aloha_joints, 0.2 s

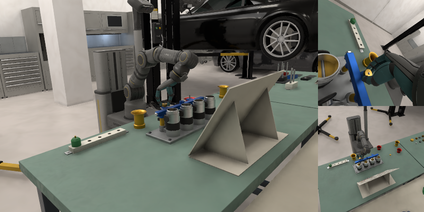R joints 13 33 4 61 -28 113 135, 453 -153 124, 0 0 -100, -85 -52 0, 20, tips 14 23 105, 18 55 106, 3 55 106. Torso joints 429. Base. Camera 1188 -921 419, -68 68 -28, 71 70 -4
[0.226, 0.582, 0.078, 1.061, -0.486, 1.980, 2.358, 0.25, 0.014, 0.023, 0.105, 0.018, 0.055, 0.106, 0.003, 0.055, 0.106, 0.429, 0.000, 0.000, 0.000]

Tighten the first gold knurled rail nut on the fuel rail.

[0.224, 0.420, 0.125, 1.301, -0.603, 1.751, 2.087, 0.32, 0.014, 0.019, 0.105, 0.018, 0.059, 0.106, 0.003, 0.059, 0.106, 0.430, 0.000, 0.000, 0.000]
